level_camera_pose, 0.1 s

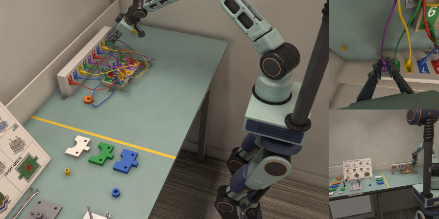R -243 921 1509, -49 77 41, -33 27 -90, 18. Base. Camera 1928, 0 68 74, 100 0 0
R439730627451577541467527410018 B500500500

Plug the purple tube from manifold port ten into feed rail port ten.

R440729627451577541467527410025
